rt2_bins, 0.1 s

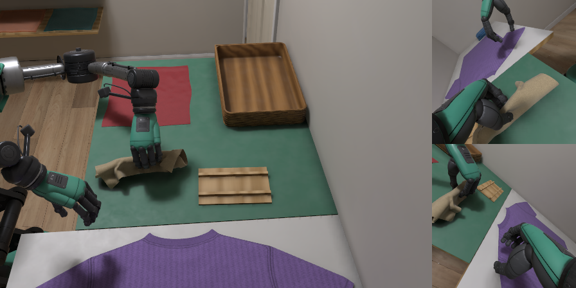R 450 -206 113, 0 0 -100, 100 -1 0, 44, tips 15 17 124, 21 76 126, 4 76 126, -13 77 121, -27 78 109. L 576 4 56, 0 0 -100, 1 100 0, 11, tips 16 -27 125, 21 -54 126, 3 -51 127, -13 -48 122, -28 -49 109. Base. Camera 734 -894 937, 3 74 -68, 100 -5 0

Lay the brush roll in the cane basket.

0 128 128 128 128 128 128 140 128 128 128 128 128 128 128 128 128 128 128 128 128 128 128 129 128 142 128 128 128 253 128 128 128 128 128 128 128 128 128 128 128 128 128 128 128 128 128 128
